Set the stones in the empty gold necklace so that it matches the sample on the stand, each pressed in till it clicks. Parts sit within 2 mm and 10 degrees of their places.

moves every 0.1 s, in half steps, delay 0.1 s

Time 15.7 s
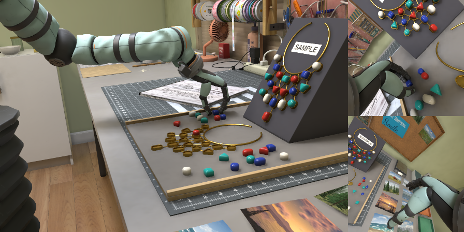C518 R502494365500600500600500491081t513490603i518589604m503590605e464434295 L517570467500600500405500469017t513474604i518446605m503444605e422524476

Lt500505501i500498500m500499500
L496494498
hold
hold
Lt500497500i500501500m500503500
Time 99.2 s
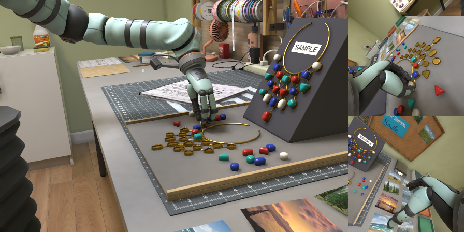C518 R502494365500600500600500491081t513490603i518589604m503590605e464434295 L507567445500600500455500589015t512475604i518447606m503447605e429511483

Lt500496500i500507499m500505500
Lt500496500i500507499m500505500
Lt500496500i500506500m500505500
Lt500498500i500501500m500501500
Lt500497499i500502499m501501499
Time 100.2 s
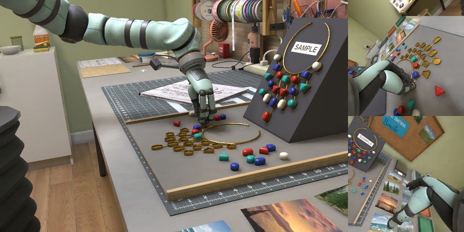C518 R502494365500600500600500491081t513490603i518589604m503590605e464434295 L507567444500600500455500589001t513467604i518456605m504453605e429511483

L497522501
L497522501
L497516501
L497502501
L497496501
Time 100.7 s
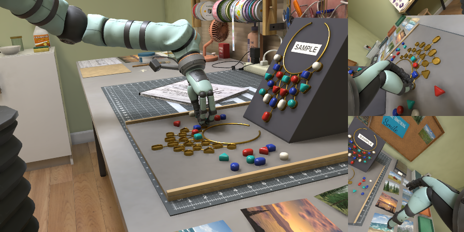C518 R501494365500600500600500491081t513490603i518589604m503590605e464435295 L507568444501600500454500589001t513467603i518456605m504452605e429512482

hold
hold
hold
hold
L498498499t500499499i499502499m500502499
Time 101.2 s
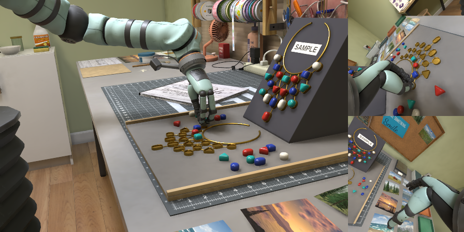C518 R502494365500600500600500491081t513490603i518589604m503590605e464434295 L507568444500600500455500589000t514467604i518455605m504452606e429511483

L498496499t499504500i500496500m500498499
L498494499t499509501i500490500m500493500
L498492499t499511501i500489500m500492500
L496484498
L498474499
L503470504500506500500
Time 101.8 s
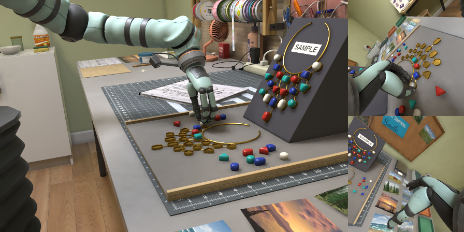C518 R502494365500600500600500491081t513490603i518589604m503590605e464434295 L507566445500600500455500589020t512477604i518444605m504444605e429510483

L508472511500512500500m500499500
L519480524500520500500
L529488534500528500500
L529498534500530500500
L526502532501530498500
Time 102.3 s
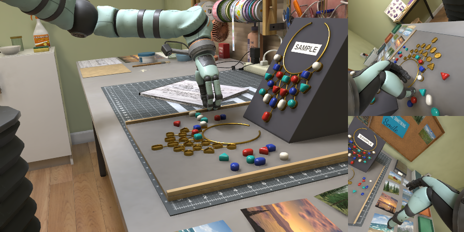C518 R502494365500600500600500491081t513490603i518589604m503590605e464434295 L512561451500600499472501596022t512478604i518444605m504443605e435508482

L519502524503524499500
L510500515502516501500
L503500506500508500500
hold
hold
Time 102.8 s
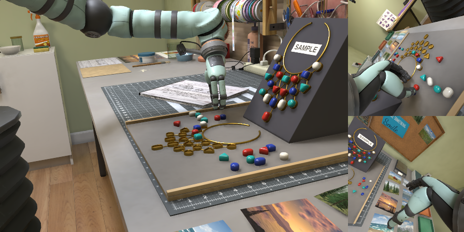C518 R502494365500600500600500491081t513490603i518589604m503590605e464434295 L516562456500600499488501599022t512478604i518444605m504443605e445508477

hold
hold
L496520498
L498542499
L498532499
L498512499503500499500
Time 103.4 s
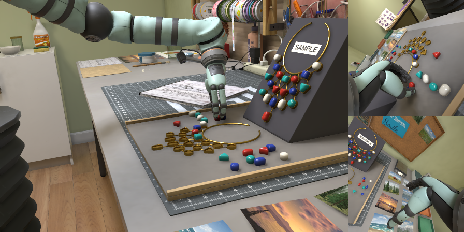C518 R502494365500600500600500491081t513490603i518589604m503590605e464434295 L516569456500600499488501599022t512478604i518444605m504443605e445510475

L496502498
hold
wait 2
Lt500497500i500501500m500503500
Lt500495500i500504500m500505500
L497496496m500505500
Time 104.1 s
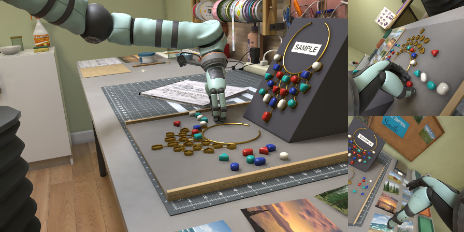C518 R502494365500600500600500491081t513490603i518589604m503590605e464434295 L516570456500600500488500599021t512478604i518444605m504444605e445511474

Lt500496500i500504500m500505500
Lt500496500i500504500m500505500
Lt500496500i500504500m500505500
Lt500501500i500504500m500500499
Li500504500m500500499
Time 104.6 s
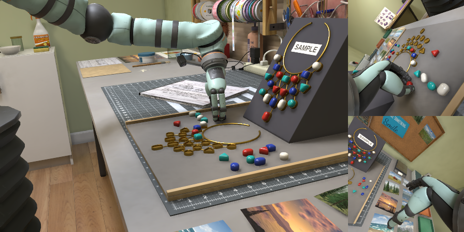C518 R502494365500600500600500491081t513490603i518589604m503590605e464434295 L516570456500600500488500599010t513473605i518450605m504450606e445511474

Li500505500
L498496499t500494499i500501500m500503500
Lt501493498i500500499
L498494499
L496490498t500494499i500501499m500503499
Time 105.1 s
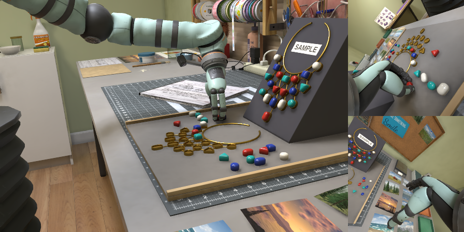C518 R502494365500600500600500491081t513490603i518589604m503590605e464434295 L516570456500600500488500599009t513473605i518452605m504451606e445511474

L496482498t500496499i500502499
L497474496
L495472488500504500500
L492472477500508500500
L488476459500510500500
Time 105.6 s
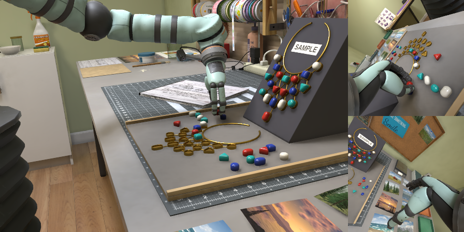C518 R502494365500600500600500491081t513490603i518589604m503590605e464434295 L516565455500600500489500599008t513472604i518452605m503450606e445509476

L485484441500514500500
L479488427500516500500
L477492417497518501500
L477500414497518501500
L477506417500516500500
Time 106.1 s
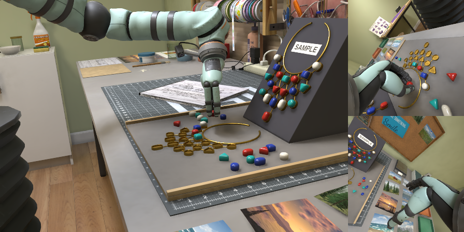C518 R502494365500600500600500491081t513490603i518589604m503590605e464434295 L512562438500600500503500600008t513472604i518452605m503450606e444510475

L481508428500516500500
L483510440500516500500
L487508457500512500500
L492504473498508499500
L494500485
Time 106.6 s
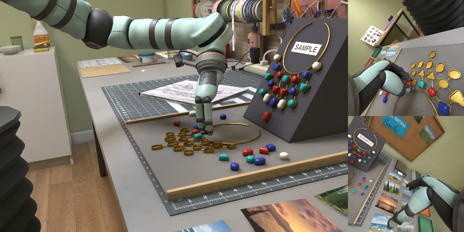C518 R502494365500600500600500491081t513490603i518589604m503590605e464434295 L507565421500600501517499599008t513472604i518452605m503450606e447515470

hold
L498498499
hold
hold
hold
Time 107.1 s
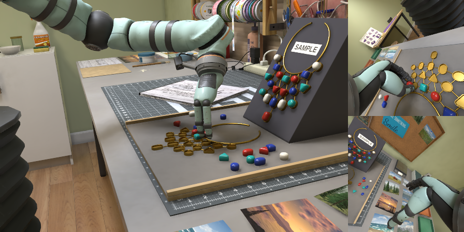C518 R502494365500600500600500491081t513490603i518589604m503590605e464434295 L507566419501600500519500598008t513472604i518452605m503450606e447515470

hold
L494500499
L493504501
L496508500
L496508498502502501500
L496508498
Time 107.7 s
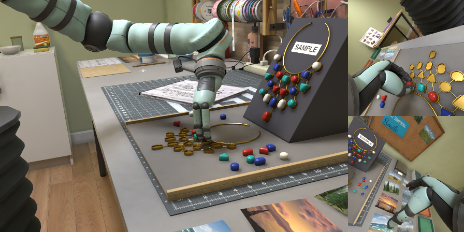C518 R502494365500600500600500491081t513490603i518589604m503590605e464434295 L506568419500600500519500598008t513472604i518452605m503450606e447516469

L498506499500500500500
L498502499
Lt499496499m500503499
hold
Lt498495499
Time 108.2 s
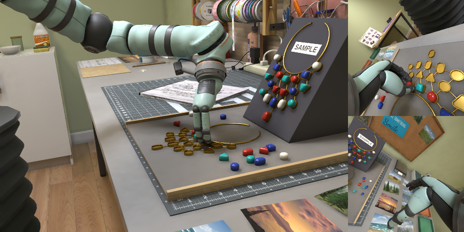C518 R502494365500600500600500491081t513490603i518589604m503590605e464434295 L506569419500600500519500598008t513472604i518452605m503451605e447517469

Lt499496499m500502499
Lt500499500i500501500m500501500
L498498499t501500500i500499500m500499500
Lt500501500i500498500
L498496499t500502500i500497500m500498500
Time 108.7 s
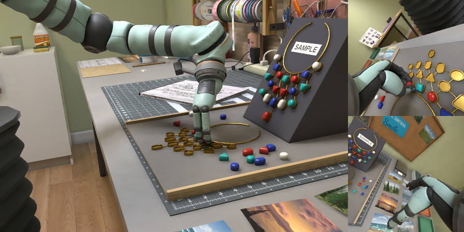C518 R502494365500600500600500491081t513490603i518589604m503590605e464434295 L506569419500600500519500598010t514474605i518452605m503451605e447517469

Li500498500
L498494499m500498500
L498490499t500499499i500499500m500497500
L498488499i500499500
Lt499499500i500498501
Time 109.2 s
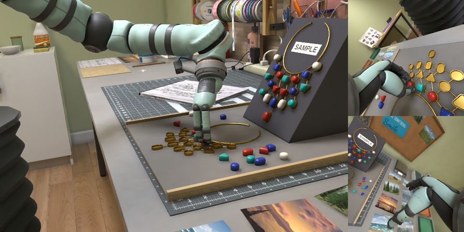C518 R502494365500600500600500491081t513490603i518589604m503590605e464434295 L506568419500600500519500598014t513475604i518449605m503448605e447516469

L499494497
hold
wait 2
Lt500495500i500506500m500504500
hold
Lt500494500i500507500m500505501
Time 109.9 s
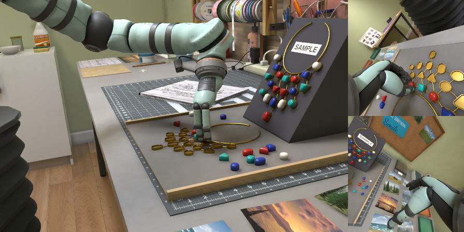C518 R502494365500600500600500491081t513490603i518589604m503590605e464434295 L506567419500600500519500598011t513472605i518449606m503448605e447516469

Lt500495500i499507499m500505500
Lt500500499i499504500m500505500
Li500501499m500506499
Lt501494498i500504498m500501499
Lt501489498i500506498m501501499
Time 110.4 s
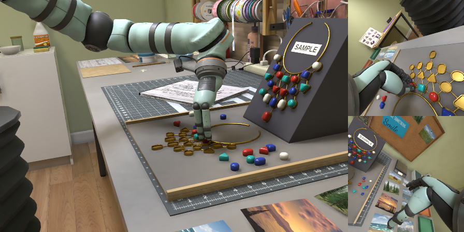C518 R502494365500600500600500491081t513490603i518589604m503590605e464434295 L506567419500600500519500598004t513471604i518455606m503454606e447516469

L498502499t501491498
L498510499t500494499i499504499
L496516498t500494498m500502499
L498522499i499504498
L498524499t501493498
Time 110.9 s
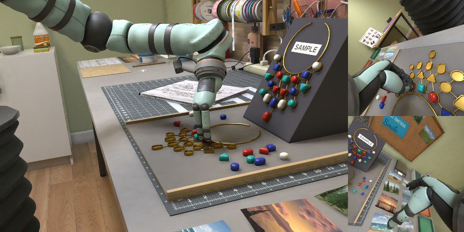C518 R501494365500600500600500491081t513490603i518589604m503590605e464434295 L506568419501600500519500598000t512468604i518457605m504453605e447516469

L500526500
L500518500m500502499
L500504500
L498498499
hold
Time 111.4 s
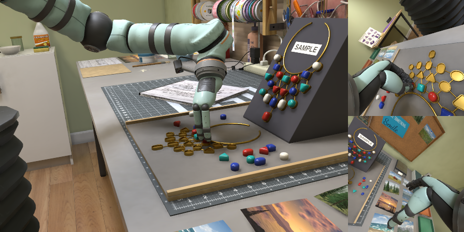C518 R502494365500600500600500491081t513490603i518589604m503590605e464435295 L506568419500600500519500598000t513467604i518456605m503452606e448516469

hold
hold
hold
L498498499t501495499i500503499m500502499
Lt500501499i500498499m500498499
L499496497t500507500i500491500m500494500
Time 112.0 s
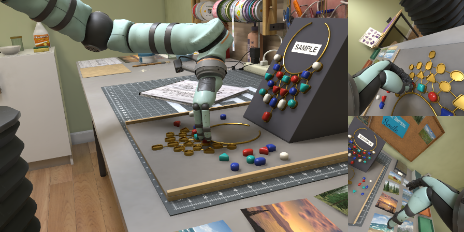C518 R502494365500600500600500491081t513490603i518589604m503590605e464434295 L506567419500600500519500598000t513467604i518456605m503452606e447516469

L499494497t500509500i500490500m500493500
L496486498t500510501i500491501
L499474497500498500500t500505500
L506470494500494500500t500502500
L517470486500488500500
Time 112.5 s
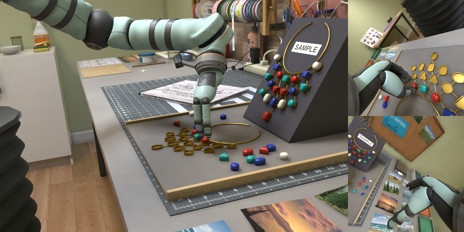C518 R502494365500600500600500491081t513490603i518589604m503590605e464434295 L507564419500600500518500598018t513476604i518445606m503445605e448515470

L534474475500476500500
L552482465500468500500
L567490457500466500500
L573496451500464500500
L565504456499464497500
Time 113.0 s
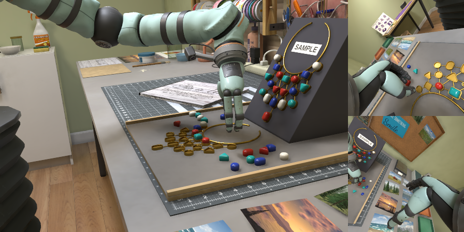C518 R502494365500600500600500491081t513490603i518589604m503590605e464434295 L521560410499600500492500600019t513476604i518445606m503445605e455513464

L553508465499464497500
L537506475501472498500
L521504482501482498500
L509502491501490498500
L500500496
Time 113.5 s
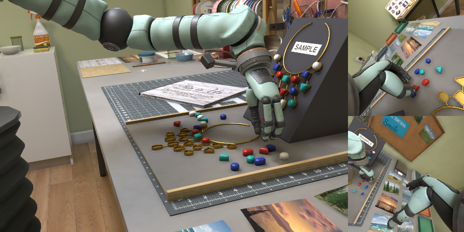C518 R502494365500600500600500491081t513490603i518589604m503590605e464434295 L532562403499600500467500595019t513476604i518445606m503445605e461515455

hold
hold
hold
L498520499501492498500
L497542501501486498500
L496532500
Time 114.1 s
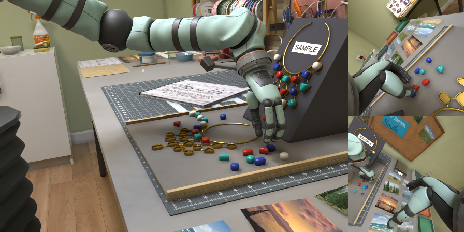C518 R502494365500600500600500491081t513490603i518589604m503590605e464434295 L533565403500600500464500593019t513476604i518445606m503445605e460516455

L496514498
L498504499500500500500
hold
hold
L496496498t500495500i500506500m500505500
hold
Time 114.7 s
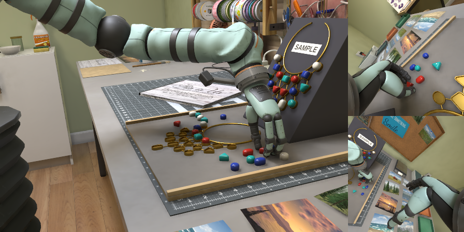C518 R502494365500600500600500491081t513490603i518589604m503590605e464434295 L532570403500600500461500592019t513476604i518445606m503445605e459518454

Lt500495500i500507500m500505500
Lt500496500i500507499m500506500
Lt500501500i500507500m500501500
Lt500499499i500504499m500501499
Lt500495498i499503498m501502498
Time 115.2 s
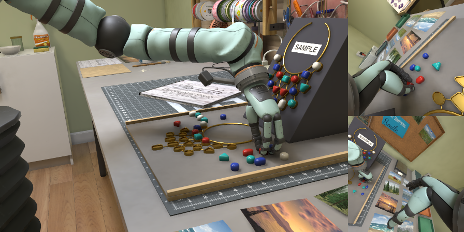C518 R502494365500600500600500491081t513490603i518589604m503590605e464434295 L532570403500600500461500592008t513472605i518454606m503451606e459518454

Li499501498
L496494498t501494499i500501499m500503500
L496492498i500502499m500503500
L498486499t500495499i500504499
L498478499t500496499
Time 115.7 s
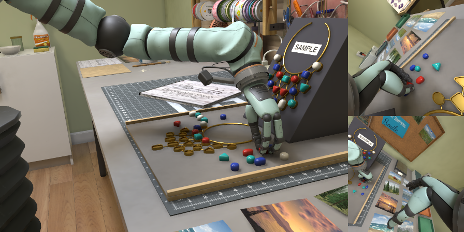C518 R502494365500600500600500491081t513490603i518589604m503590605e464434295 L532569403500600500461500592006t513471604i518454606m503451606e459518454

L493474501500498500500
L485472503500494500500
L471474511500488500500
L453480520500484500500e460504544
L437486527500482500500
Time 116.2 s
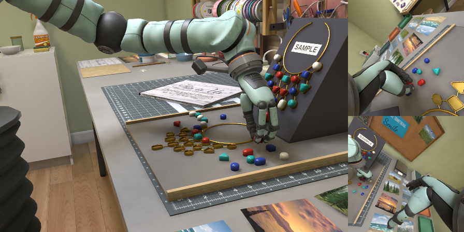C518 R502494365500600500600500491081t513490603i518589604m503590605e464434295 L529563404500600500456500590006t513471604i518455606m503451606e456516460

L427490533498480499500t500495499m500504498
L422496534499478502500
L422504534499480502500
L428510531500480500500
L438512525500480500500
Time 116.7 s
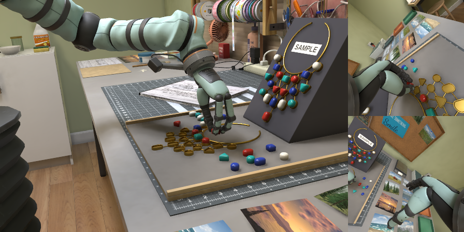C518 R502494365500600500600500491081t513490603i518589604m503590605e464434295 L509563413501600500440500580006t513472605i518455605m503452606e438516476

L453510520499482502500e452504517
L468506512499486502500
L483502506502492501500
L492500502
hold
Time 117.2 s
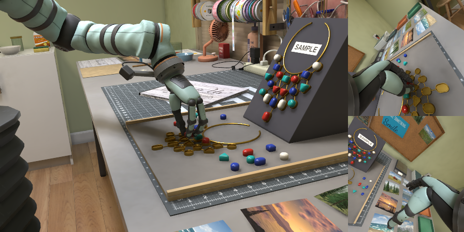C518 R502494365500600500600500491081t513490603i518589604m503590605e464434295 L498565419500600500429500570006t513472605i518455605m503452606e425516481

L498498499
hold
hold
hold
L499498497
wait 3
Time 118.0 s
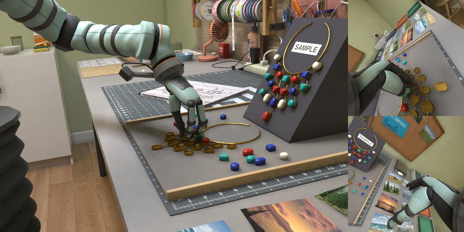C518 R502494365500600500600500491081t513490603i518589604m503590605e464434295 L498566419500600500429500570006t513472605i518455605m503452606e425516481

L496504498500496500500
L496514495500494500500
L497514496
L498508499
Li500502499m501502499
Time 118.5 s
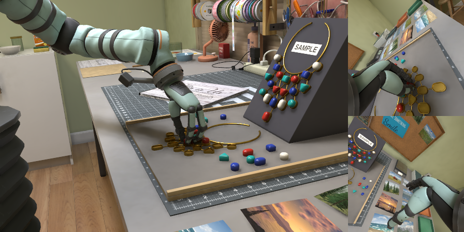C518 R502494365500600500600500491081t513490603i518589604m503590605e464434295 L498569418500600500427500568005t513472605i518456605m503452605e425518480

hold
L498500499
hold
Lt500496499
Lt500498500i500501500m500501500
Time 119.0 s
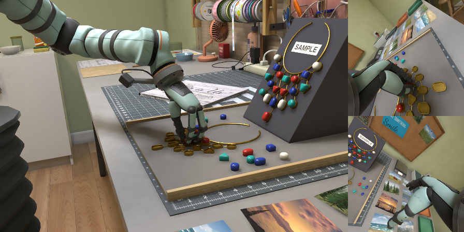C518 R502494365500600500600500491081t513490603i518589604m503590605e464434295 L498569418500600500427500568005t513472605i518456605m504452605e425518480

L496498498t500501500i500499500m500499500
L496496498t500501500i500498500m500498500
Lt500502500i500497500m500497500
L498494499t500502500i500497500m500497500
Lt500502500i500497500m500497500
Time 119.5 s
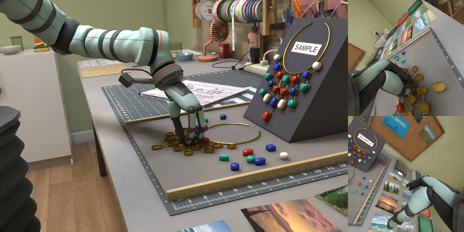C518 R502494365500600500600500491081t513490603i518589604m503590605e464434295 L498569418500600500427500568010t513474605i518454605m503450605e425518480

L499492497t500501500
L498490499500498500500t500499499i500496500
L497492501500494500500
L498494504501492498500
L499496502501494498500
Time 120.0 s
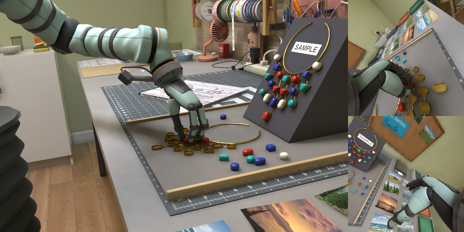C518 R502494365500600500600500491081t513490603i518589604m503590605e464434295 L498568419500600500425500566013t513474604i518449605m503447605e424517480

hold
Li499499500
hold
Lt500498500i500502500m500502500
Lt500496500i500504500m500504500
hold
Lt500497500i500504500m500504500
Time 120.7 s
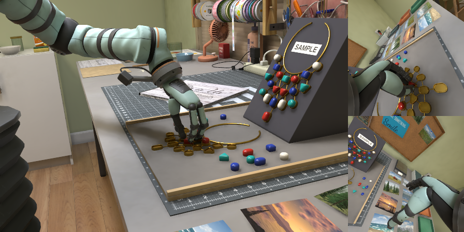C518 R502494365500600500600500491081t513490603i518589604m503590605e464434295 L498567419500600500424500565009t513472604i518450605m503450605e424518480

Lt500497500i500504500m500504500
Lt500497500i500505500m500504500
Lt500498500i500505500m500504500
Lt500502500m500504500
Lt500498500i500502499m500500499
